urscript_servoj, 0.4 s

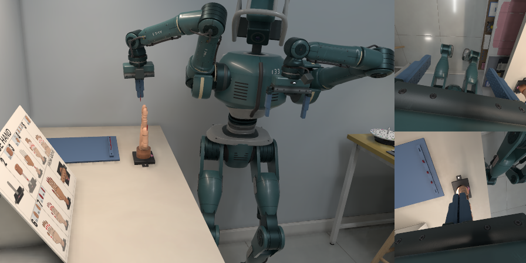R joints 135 -7 81 134 38 69 50, 99 -447 253, -14 6 -99, -19 98 9, 1. L joints 116 25 -88 109 -63 94 -94, 350 45 280, 0 0 -100, 0 -100 0, 110. Torso joints 353. Base. Camera 1390 -327 586, -94 8 -34, 6 100 7
servoj([2.3507, -0.1256, 1.4195, 2.3318, 0.6588, 1.2075, 0.8721]) # right
rq_move(253) # right
servoj([2.0294, 0.4325, -1.5338, 1.9028, -1.1016, 1.6468, -1.6448]) # left
rq_move(0) # left
set_torso([0.353])
set_base([0.000, 0.000, 0.0000])

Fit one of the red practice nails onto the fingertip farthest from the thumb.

servoj([2.3261, -0.2066, 1.4484, 2.3637, 0.6721, 1.2501, 0.9131]) # right
rq_move(255) # right
set_torso([0.352])
set_base([0.000, 0.000, 0.0002])
